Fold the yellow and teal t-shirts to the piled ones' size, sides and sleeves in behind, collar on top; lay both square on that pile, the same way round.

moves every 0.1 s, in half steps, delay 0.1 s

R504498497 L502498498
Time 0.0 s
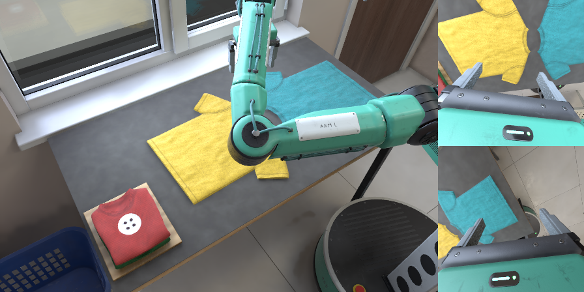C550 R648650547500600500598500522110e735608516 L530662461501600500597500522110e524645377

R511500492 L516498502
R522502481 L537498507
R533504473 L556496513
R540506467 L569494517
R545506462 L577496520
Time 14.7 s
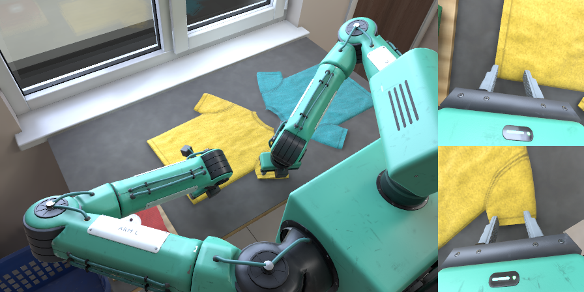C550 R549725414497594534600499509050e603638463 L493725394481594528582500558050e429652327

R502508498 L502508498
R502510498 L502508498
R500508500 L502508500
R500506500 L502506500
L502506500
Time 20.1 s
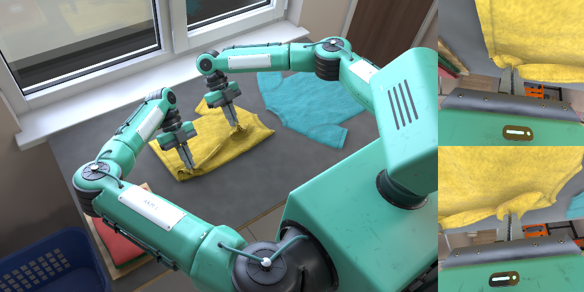C550 R520712453539578451578500562004e587649457 L486719413539574445582500558004e443658353

hold
hold
R514484484496502499500 L507494493496500499500
R525470473493504495500 L511492489491500495500
R530464470493506495500 L515490488491500493500
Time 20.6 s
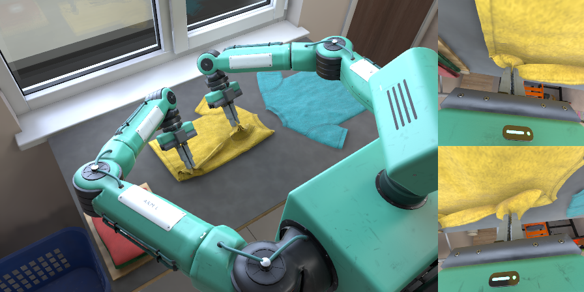C550 R522710451539577450579500561004e588649457 L487718412540572443582500558004e443658354

R528464468491506495500e528490510 L514490486491500493500
R528464468491506493500e523488509 L512490486491500495500e505496507
R528464468491506493500e523490509 L512490486491500493500e505490509
R528466468491506493500 L512490486491500493500e506490511
R528468470491506493500 L512492486491500495500e505496509
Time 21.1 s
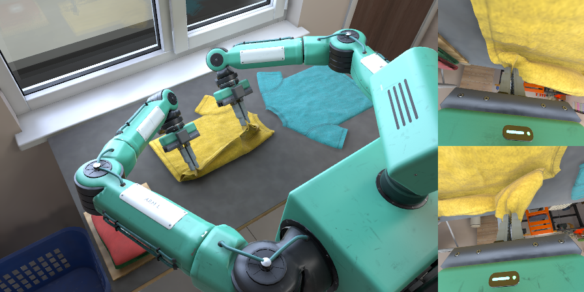C550 R529701443540571442582500557004e597645461 L490716409544564438582500558004e444658354

R525484473491504495500 L512498486491500495500e505502505
R519502475494502497500 L512504484491500493500
R517514476494500497500 L512508484493500495500
R517514476491500495500 L512508484493500495500
R517514478491500495500 L512508484493500495500
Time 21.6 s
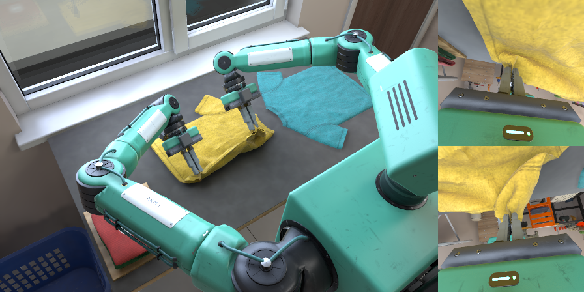C550 R535701437542565437584500555004e603646463 L493717405547557433582500558004e444658355

R515512478493500495500 L510506487493500495500
R510508487 L507504489496500497500
R505502493
R502498498
hold
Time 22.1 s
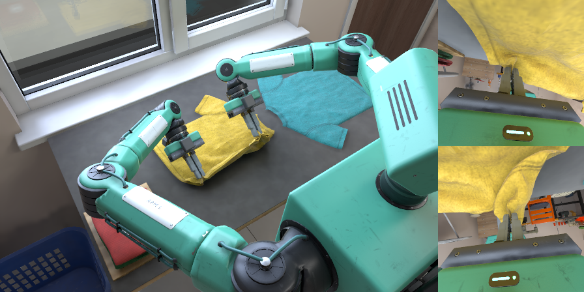C550 R537703433543561434584500555004e604650463 L495718403549553431582500558004e444661354

hold
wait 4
R493508511500498500500 L499500504
R487518522500496500500 L495502509
R483522526500496500500 L495504509
R485522526500496502500e468508490 L495504509
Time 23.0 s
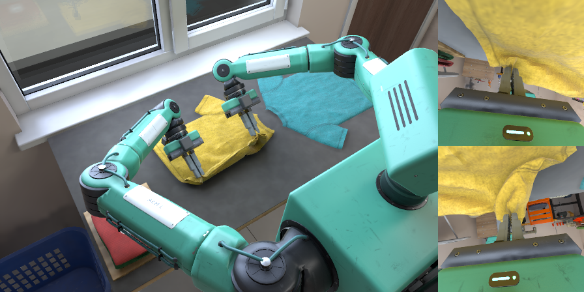C550 R535706436545561435583500556004e602651462 L494719404549553431582500558004e445661355

R485522524500494502500 L495504509
R485520526502494500500 L495504509
R485522526 L493504509
R485522526500496500500e457504483 L493504509
R485522526500494500500e451496480 L495504509
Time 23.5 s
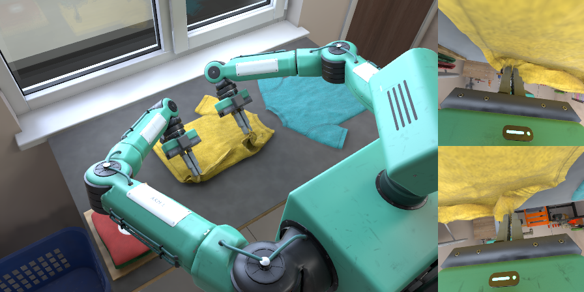C550 R531712444547561436580500559004e594654459 L492721407549553431582500558004e447662357

R483518524e451504480 L495504509
R483520524502496500500e455516478 L493504509
R485522526500494502500e450512474 L495502509
R485522526500494502500e442502469 L495502509
R485522524502496500500e433496462 L495504509
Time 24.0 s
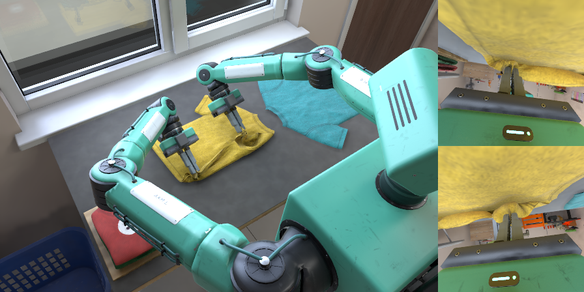C550 R526718451550561439577501563004e582654454 L490722410549553431582500558004e449663359

R487522522502496500500e430498459 L495506509
R489520522500496500500e425500447 L495504509
R492510517500496502500e438504456
R495498509502498502500e471508476
hold
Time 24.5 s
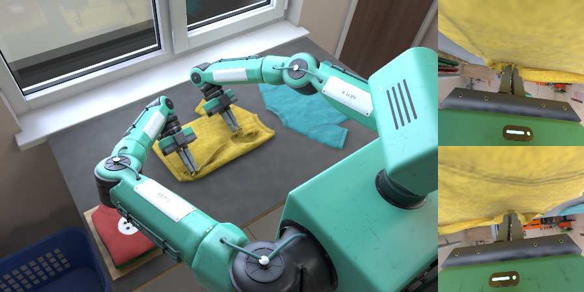C550 R522722457552561440575501566004e566652443 L489723412549553431582500558004e451664362

R506500497 L502500500
hold
hold
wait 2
R505498495
hold
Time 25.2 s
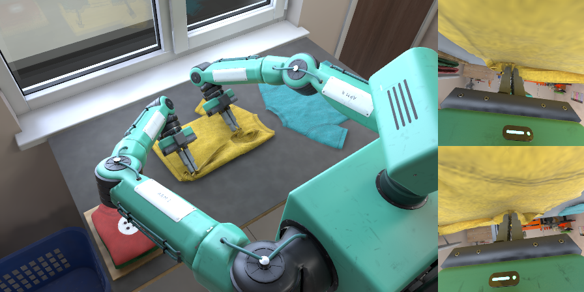C550 R522722457552561441575500566004e566652443 L489723412549553431582500558004e451664362

hold
hold
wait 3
R502498500500500500510 L500498500500500500511
R500500502e484514482 L498500502
R499500504502500502500e484514486 L497500504
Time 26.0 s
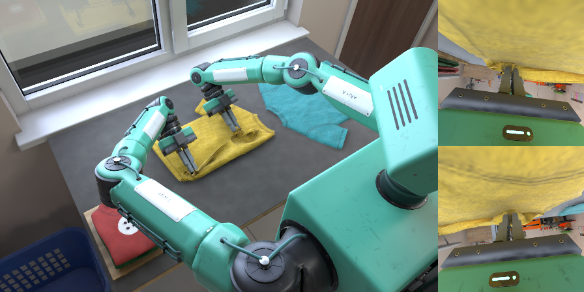C550 R522722457552561440575500566014e566652443 L488723412549553431582500558012e451664362

R499498506504498503500e493512493 L497500504
R501498506e497518492 L497498504
R499500506504500503506e495518495 L495498505500500502506
R493498509507500507500e500510498 L489498511504500503500
R490494515511500509500 L486496516507500505500e510484515
